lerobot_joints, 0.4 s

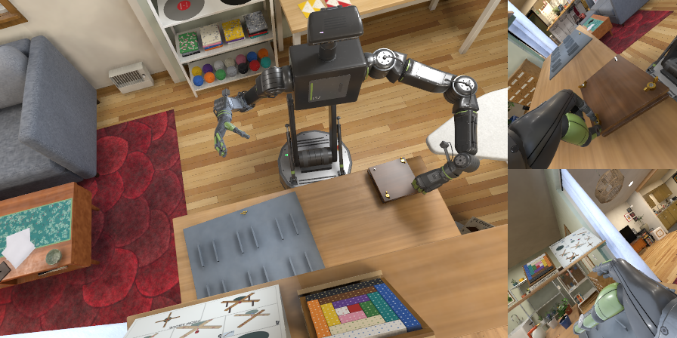R joints -24 26 72 142 86 -49 57, 315 -397 1211, 79 61 -8, 60 -73 32, 96, tips 15 -12 123, 21 106 124, 4 106 125, -13 107 122, -28 104 102. L joints 74 63 -84 78 121 -67 -77, 483 336 914, 2 1 -100, -16 99 1, 1, tips 17 -35 124, 16 -58 124, 7 -44 68, -10 -41 61, -22 -40 55. Torso joints 445. Base. Camera 893 -239 2226, -41 -9 -91, 9 99 -14
{"right_j1.pos": -24.2, "right_j2.pos": 26.2, "right_j3.pos": 71.9, "right_j4.pos": 142.5, "right_j5.pos": 86.2, "right_j6.pos": -48.5, "right_j7.pos": 56.8, "right_grip.pos": 100, "right_thumb_x.pos": 14.9, "right_thumb_y.pos": -12.0, "right_thumb_z.pos": 123.1, "right_index_x.pos": 21.1, "right_index_y.pos": 105.6, "right_index_z.pos": 124.2, "right_middle_x.pos": 3.9, "right_middle_y.pos": 106.3, "right_middle_z.pos": 125.3, "right_ring_x.pos": -12.5, "right_ring_y.pos": 106.7, "right_ring_z.pos": 121.6, "right_little_x.pos": -28.2, "right_little_y.pos": 104.4, "right_little_z.pos": 102.2, "left_j1.pos": 74.1, "left_j2.pos": 63.4, "left_j3.pos": -84.1, "left_j4.pos": 78.1, "left_j5.pos": 120.6, "left_j6.pos": -67.2, "left_j7.pos": -76.8, "left_grip.pos": 1, "left_thumb_x.pos": 16.6, "left_thumb_y.pos": -35.0, "left_thumb_z.pos": 123.6, "left_index_x.pos": 16.0, "left_index_y.pos": -58.3, "left_index_z.pos": 123.9, "left_middle_x.pos": 6.8, "left_middle_y.pos": -43.9, "left_middle_z.pos": 67.9, "left_ring_x.pos": -10.0, "left_ring_y.pos": -41.0, "left_ring_z.pos": 60.9, "left_little_x.pos": -21.7, "left_little_y.pos": -40.5, "left_little_z.pos": 54.9, "t1.pos": 445.0, "forward.pos": 0.0, "left.pos": 0.0, "turn_left.pos": 0.0}

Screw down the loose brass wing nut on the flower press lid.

{"right_j1.pos": -24.2, "right_j2.pos": 26.4, "right_j3.pos": 72.1, "right_j4.pos": 142.6, "right_j5.pos": 86.1, "right_j6.pos": -48.6, "right_j7.pos": 57.2, "right_grip.pos": 100, "right_thumb_x.pos": 14.9, "right_thumb_y.pos": -12.0, "right_thumb_z.pos": 123.1, "right_index_x.pos": 21.1, "right_index_y.pos": 105.6, "right_index_z.pos": 124.3, "right_middle_x.pos": 3.9, "right_middle_y.pos": 106.3, "right_middle_z.pos": 125.3, "right_ring_x.pos": -12.6, "right_ring_y.pos": 106.7, "right_ring_z.pos": 121.6, "right_little_x.pos": -28.2, "right_little_y.pos": 104.3, "right_little_z.pos": 102.2, "left_j1.pos": 77.3, "left_j2.pos": 48.5, "left_j3.pos": -85.5, "left_j4.pos": 58.0, "left_j5.pos": 119.2, "left_j6.pos": -96.1, "left_j7.pos": -114.2, "left_grip.pos": 0, "left_thumb_x.pos": 15.3, "left_thumb_y.pos": -35.6, "left_thumb_z.pos": 123.9, "left_index_x.pos": 16.0, "left_index_y.pos": -57.2, "left_index_z.pos": 124.8, "left_middle_x.pos": 6.3, "left_middle_y.pos": -44.0, "left_middle_z.pos": 69.4, "left_ring_x.pos": -9.9, "left_ring_y.pos": -41.1, "left_ring_z.pos": 62.0, "left_little_x.pos": -21.1, "left_little_y.pos": -40.0, "left_little_z.pos": 55.8, "t1.pos": 444.0, "forward.pos": -0.1, "left.pos": 0.1, "turn_left.pos": 0.0}
